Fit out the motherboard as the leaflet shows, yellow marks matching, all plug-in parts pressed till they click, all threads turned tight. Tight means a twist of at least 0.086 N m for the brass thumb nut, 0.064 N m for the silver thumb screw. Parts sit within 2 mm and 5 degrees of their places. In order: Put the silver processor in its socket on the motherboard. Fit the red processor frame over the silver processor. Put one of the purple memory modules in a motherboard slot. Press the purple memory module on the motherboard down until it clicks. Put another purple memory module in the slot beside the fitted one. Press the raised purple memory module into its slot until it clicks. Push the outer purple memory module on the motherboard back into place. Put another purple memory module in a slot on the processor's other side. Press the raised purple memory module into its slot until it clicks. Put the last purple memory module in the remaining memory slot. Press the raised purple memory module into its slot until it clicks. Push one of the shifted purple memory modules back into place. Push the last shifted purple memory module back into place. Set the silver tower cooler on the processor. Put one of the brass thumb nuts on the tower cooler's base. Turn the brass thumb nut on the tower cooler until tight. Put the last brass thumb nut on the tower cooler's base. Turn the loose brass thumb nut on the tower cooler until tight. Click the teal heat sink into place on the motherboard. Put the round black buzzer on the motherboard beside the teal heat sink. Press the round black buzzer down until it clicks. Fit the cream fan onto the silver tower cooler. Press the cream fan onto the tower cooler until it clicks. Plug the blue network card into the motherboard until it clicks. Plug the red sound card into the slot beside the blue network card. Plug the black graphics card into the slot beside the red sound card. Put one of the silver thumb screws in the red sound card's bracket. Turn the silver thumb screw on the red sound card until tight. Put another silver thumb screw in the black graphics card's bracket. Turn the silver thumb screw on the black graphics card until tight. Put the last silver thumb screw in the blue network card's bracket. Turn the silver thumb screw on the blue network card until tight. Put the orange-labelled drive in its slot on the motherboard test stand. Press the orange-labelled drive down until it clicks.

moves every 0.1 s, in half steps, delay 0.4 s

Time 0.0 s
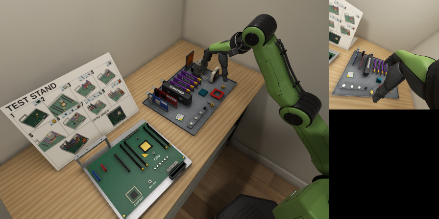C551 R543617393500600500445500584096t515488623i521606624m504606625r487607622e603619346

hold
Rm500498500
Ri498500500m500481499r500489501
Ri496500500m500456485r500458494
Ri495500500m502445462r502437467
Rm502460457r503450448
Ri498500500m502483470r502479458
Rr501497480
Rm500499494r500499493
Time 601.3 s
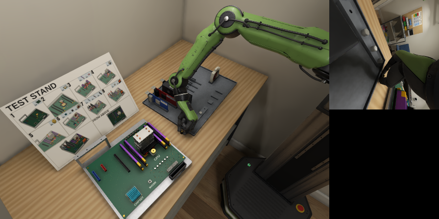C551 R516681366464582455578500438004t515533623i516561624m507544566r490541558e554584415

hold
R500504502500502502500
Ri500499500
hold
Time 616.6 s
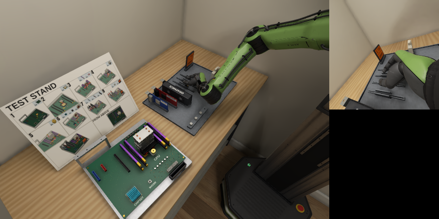C551 R524667435429550550559502581011t514529624i515566626m506544574r490540566e591607426

R458482530484490531500
R461484528482492531500
R465488526481494529500
R469492525477496527500
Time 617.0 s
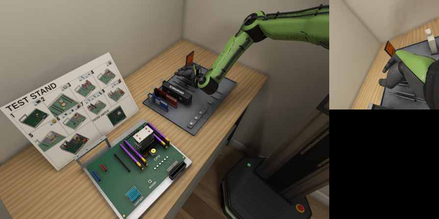C551 R513660443415533541549520585011t514529624i515566626m506544574r490540566e586596430

R471494525475498527500
R471496525473500525500
R473498525473500523500
R477500523471500521500
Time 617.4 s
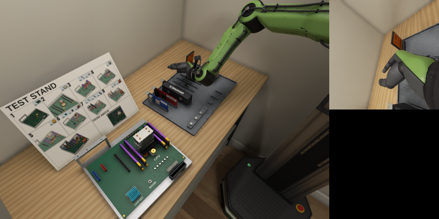C551 R504657449407518532537542583011t514529624i515566626m506544574r490540566e581587432

R479502523469502519500
R481502523469504519500
R485504521469506517500
R485504521467508516500
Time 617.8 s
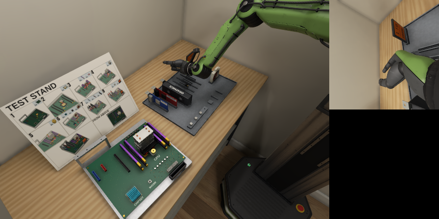C551 R499655454405508530528561574011t514529624i515566626m506544574r490540566e578581432

R487506521467508514500
R487506519467508512500
R491506520467510512500
R493506518467512510500
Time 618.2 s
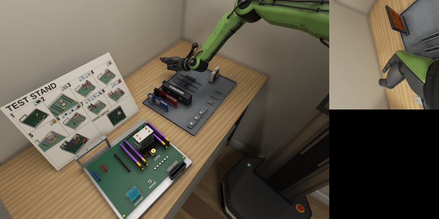C551 R494655459405502532520581555011t514529624i515566626m506544574r490540566e574577431

R493506518467512510500
R493506516468512508500
R495506514468514508500
R497506512468514506500
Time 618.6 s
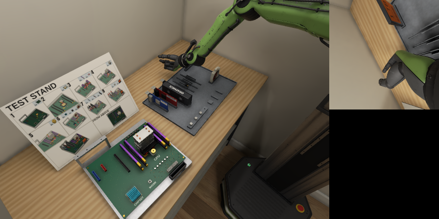C551 R492656463408501538514594532011t514529624i515566626m506544574r490540566e572575430

R497506512468516506500
R498506510468516504500
R500506508468516504500
R502506508468516502500
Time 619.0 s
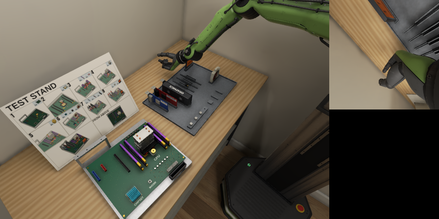C551 R490658467411504545510599511011t514529624i515566626m506544574r490540566e571573429

R504506508468518502500
R504506504468518500500
R504506502468518500500
R506506502470518501500
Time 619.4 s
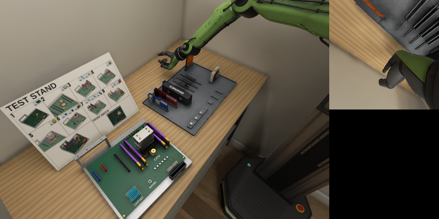C551 R490660469417514554505598483011t514529624i515566626m506544574r490540566e570572429

R506506500470520499500
R508504498470520499500
R508502496470520497500
R510502494470520497500
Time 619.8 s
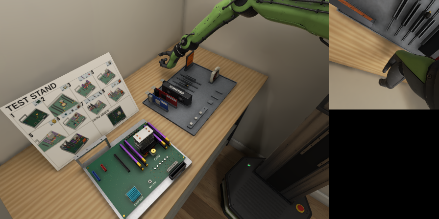C551 R491662471424526559502593462011t514529624i515566626m506544574r490540566e569571428

R510502492470520497500
R510502492470522495500
R512502491470522495500
R513500489470520493500
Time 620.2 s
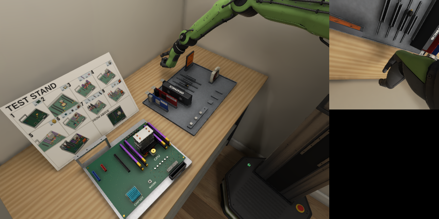C551 R493663470435542563495580441011t514529624i515566626m506544574r490540566e569571428

R515498487470520493500
R515498485472520493500
R517498485472522491500
R517496483472522491500
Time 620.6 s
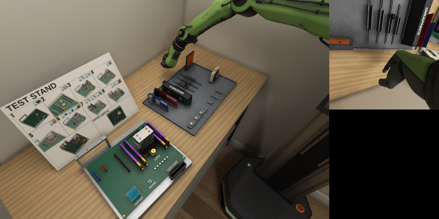C551 R496665469446558561487566426011t514529624i515566626m506544574r490540566e568571428

R517494481473520489500
R517494481475518489500
R513496489484512493500
hold
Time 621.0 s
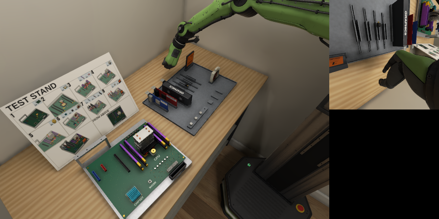C551 R500665465460574554478550416011t514529624i515566626m506544574r490540566e568571428

hold
hold
R506496490488508495500
R515492481479516489500
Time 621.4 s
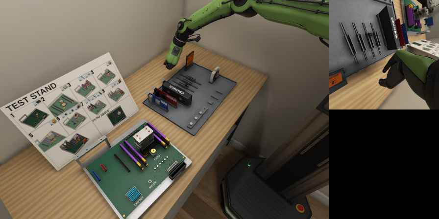C551 R503665462470583546471539412011t514529624i515566626m506544574r490540566e568571428

R519490477475520487500
R521488473473520485500
R521486473473518485500
R521484471473518483500
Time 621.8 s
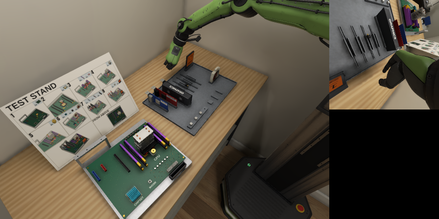C551 R504664461474587543469534411011t514529624i515566626m506544574r490540566e569571428

R523484471473518483500
R523482471473518481500
R523482471473518481500
R524480469475516481500
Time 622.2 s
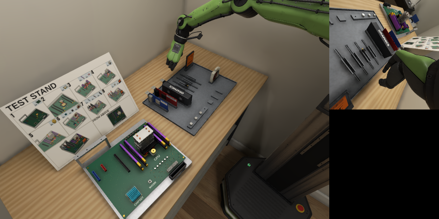C551 R509662455489596527460521411011t514529624i515566626m506544574r490540566e569572428

R524478469475514479500
R526474469475514479500
R526472469473514477500
R526472467473514477500
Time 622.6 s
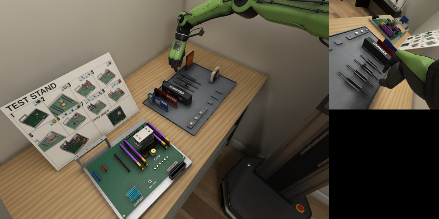C551 R514659448505600508450510414011t514529624i515566626m506544574r490540566e569572428

R526470467475512477500
R525472471477510477500
R517480481485506485500
hold
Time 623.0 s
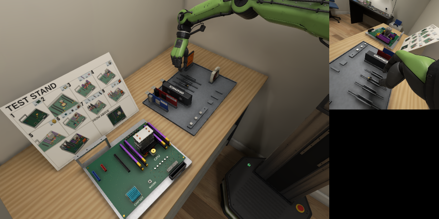C551 R520653440522597488442503418011t514529624i515566626m506544574r490540566e570573428

hold
hold
R500504500e498508500
R500514500e498520500
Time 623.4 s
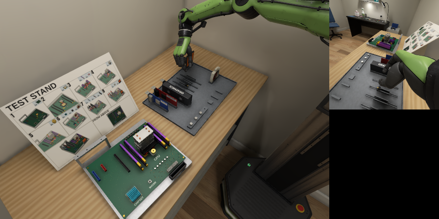C551 R525648435532591474438500422011t514529624i515566626m506544574r490540566e570573429

R500530500e498532500
R500544500e500540500
R500554500e502546502
R500552500e502546500
R500546500e500544500
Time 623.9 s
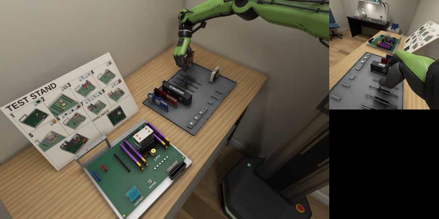C551 R525650435533591474438500422011t514529624i515566626m506544574r490540566e570574429

R500546500e500544500
R500546500e500544500
R500546502e500544500
R498540502e498544500
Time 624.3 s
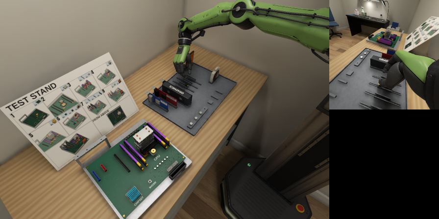C551 R525660435532591474438500422011t514529624i515566626m506544574r490540566e570584429

R498526500e496536498
R500510500e498518498
Re500504500
R502500498
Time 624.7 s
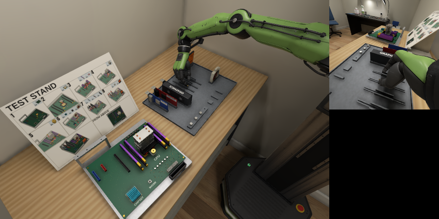C551 R525670435532591474438500422011t514529624i515566626m506544574r490540566e570594429

hold
hold
hold
R500508500e500510500
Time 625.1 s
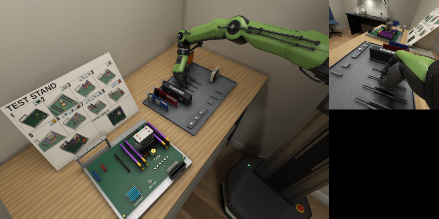C551 R524673435533591474438500422011t514529624i515566626m506544574r490540566e570598429

R500516498e500520500
R500518500e500520500
R500510500e498512500
hold
hold
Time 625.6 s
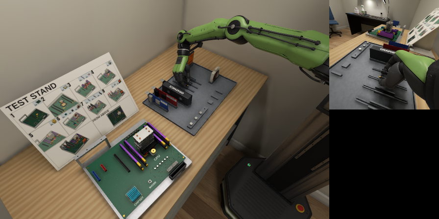C551 R525674435532591474438500422011t514529624i515566626m506544574r490540566e570599429

R502498498500498500500
R504498498498498498500t501503501i501494500
Ri501493500
Rt501504500i501493499
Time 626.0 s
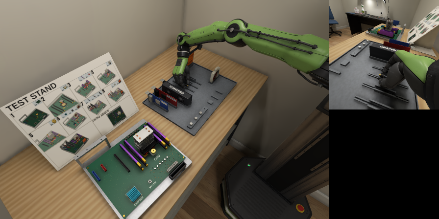C551 R524677435533591474438500422011t514529624i515566626m506544574r490540566e570602429

R500500500500500500500t500505500i500493500
Rt500505500
Rt500503499i500497499
Rt501508497i502490496m500500498r500500498
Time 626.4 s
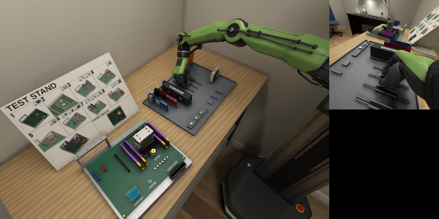C551 R525676435533590474438500421007t515530625i516562626m506544574r490540566e570601429

Rt501514495i503484493m500500497r500500497
Rt501517494i503484493m500500497r500500497
Rt501518494i503483493m500500497r500500497
Rm500500497r500500497
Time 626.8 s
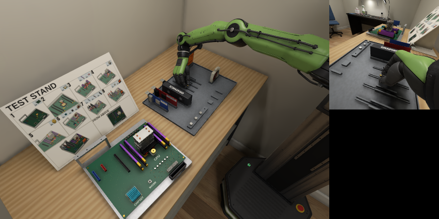C551 R525676435533591474438500421003t515533625i516559627m506544574r490540566e570601429

Rm500500497
Rm500500497r500501497
hold
Rt503517494m500500497r500501497
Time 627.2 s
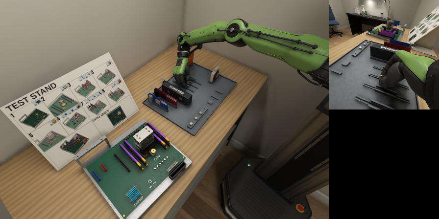C551 R525676435533591474438500421001t515534624i516557625m506544571r490540562e570601429

hold
R500500498m500500497r500501498
R498500498t502513496i502487495
Rt500504499i500496499m500500501r500500501
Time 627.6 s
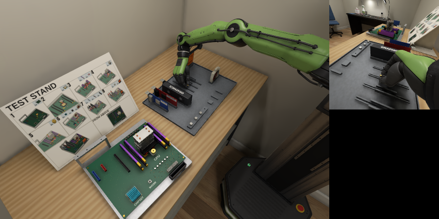C551 R525676435533591474438500421002t514534624i517557625m506544567r490541559e570601429

Rt500499500i500501500
Rt500498500i500502500
Rt500497500i500503500
Rt500496500i500504500
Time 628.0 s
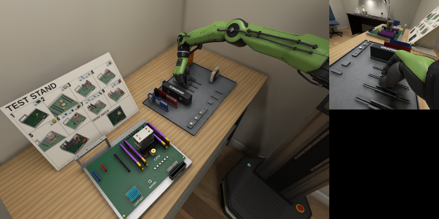C551 R525676435533591474438500421002t515534624i517557625m506544564r490542556e570601429

Rt500496500i499505500m500500502r500499504
Rt500498500r500499505
Rm500498505r500499506
Ri499501500r500499504
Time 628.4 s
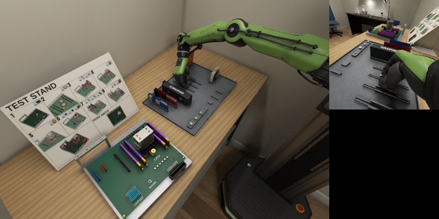C551 R525676435533591474438500421006t515531624i516560626m506544566r490542557e570601429

Rm500499504r500500503
R498500502502500500500r500500502
R496500504502502502500m500500502
Rm500501502
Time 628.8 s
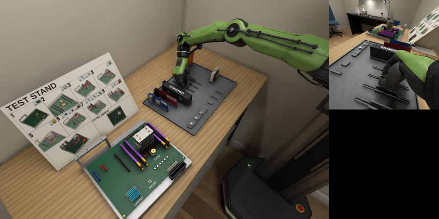C551 R525676435533591474438500421011t515528624i516564626m506544567r490541562e570601429

hold
R500500500
hold
hold
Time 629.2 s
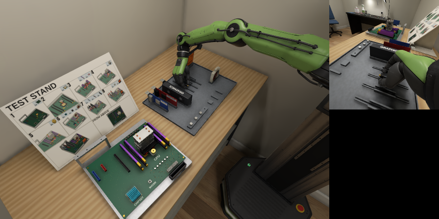C551 R524676435533591474438500422011t515528624i515565626m506542572r490540566e570601429

hold
R502500498t500504500i500495500
Rt500505500
Rt500505500i501494500
Rt500504500i501494500
Rt500504500i501494500
Rt500503499i500496499
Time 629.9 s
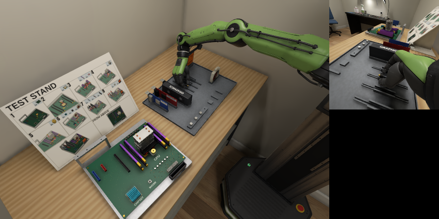C551 R524676435532591474438500422008t515530624i515563626m507543574r490540566e570601429

Rt501507498i501492497m500500499r500500498
Rt501512496i502488495m500500497r500500497
Rt501513496i502488495r500500497
Rt501515495i502487495m500500497r500500497
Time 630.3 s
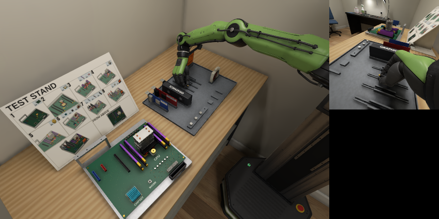C551 R524676435532591474438500422003t515533625i516558627m507543574r490540566e570601429

Rm500500497r500500497
Rt501514496m500500497r500500497
Rm500500497r500501497
hold
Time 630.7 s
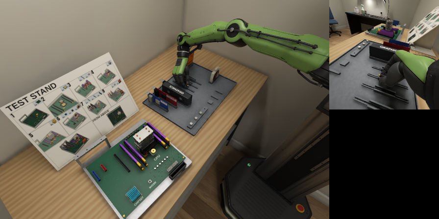C551 R524676435532591474438500422001t515534624i516557625m507543571r490540563e570601429

Rm500500497r500501497
R500498500
R500492500500498498500t502513496m500500497r500501498
R498482500498496498500
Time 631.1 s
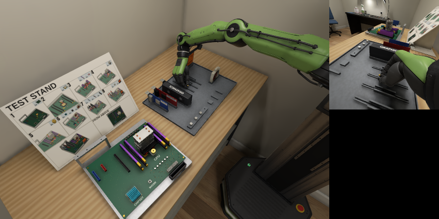C551 R524676435532591474438500422001t515534624i516557625m507544568r490541559e570601429

R486448499496490500500
R472416497496484504500m500501499r500501500
R455408486498480510500
R445418475499480518500
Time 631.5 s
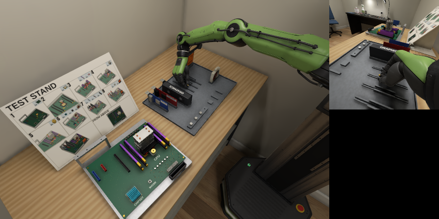C551 R524675435533591474438500421001t515534624i516557625m507544564r490542556e570601429

R436432465499482522500
R432442457497486524500
R430450449497490526500
R431454447497492526500
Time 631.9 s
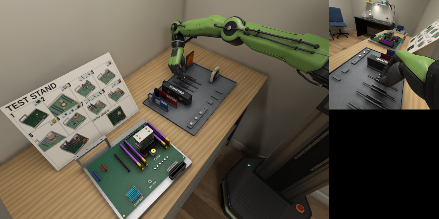C551 R517659434531592476448496415002t515534624i516557625m507545563r490543556e565598425

R431454445499492526500
R431454443503490526500
R433452443507488526500
R438452447509486526500
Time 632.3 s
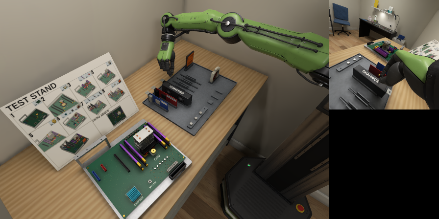C551 R502648424516596477458486410002t515534624i516557625m507545563r490543556e559592420

R462468466507492516500
R486488489502498506500
R500500502
hold
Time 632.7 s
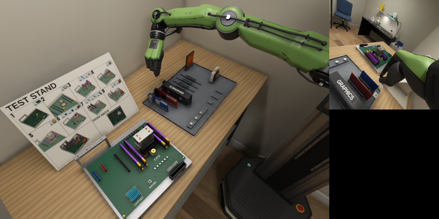C551 R488639414502598480467482407002t515534624i516557625m507545563r490543556e555585415

hold
hold
B500500503
B501500513
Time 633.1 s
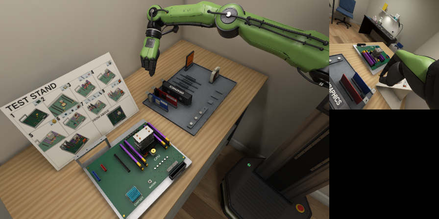C551 R483635410495598483472482406002t515534624i516557625m507545563r490543556e553582413

B501500527
R498500494 B502500541
R498498492502498500500 B502500552
B503500562
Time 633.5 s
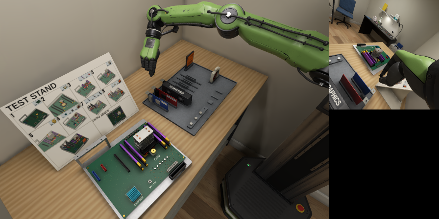C551 R483635409495598482472482406002t515534624i516557625m507545563r490543556e553582413

R500500498 B503500569
R500500498 B503500574
B503500576
B503500575
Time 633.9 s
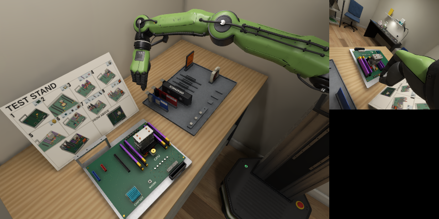C551 R475635385497598482486482403002t515534624i516557625m507545563r490543556e545582401

B503500572
Rt501514495i502488496 B503500565
B503500557
B502500546
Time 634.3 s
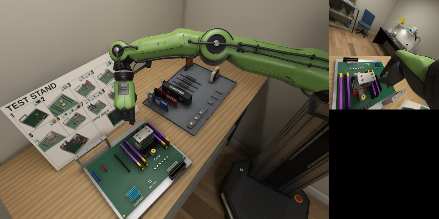C551 R469635342501598482507482402002t515534624i516557625m507545563r490543556e534582373

R500500502 B501500533
R500500504498500500500 B501500519
R500498506 B502500506
R500498506 B509500499
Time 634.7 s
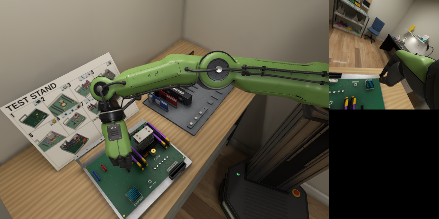C551 R471635305504598483525483405002t515535624i516558626m507545563r490543556e529582347

R500500502 B520500496
B532500496
B542500495
B552500493
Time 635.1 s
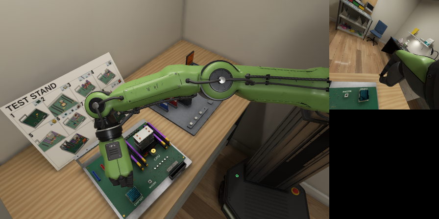C551 R472635296505598483530482406001t515535624i516558626m507545563r490543556e528582338

B559500492
B564500491
B566499491
B567499490
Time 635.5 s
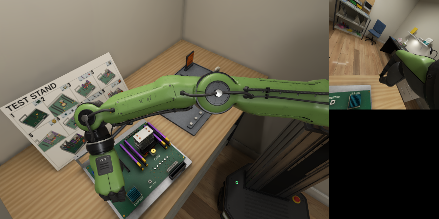C551 R468635287505598482529482406001t515535624i516558626m507545563r490543556e525582328

B565500492
Rt502513496i502486495 B560500493
B553500492
B545500493
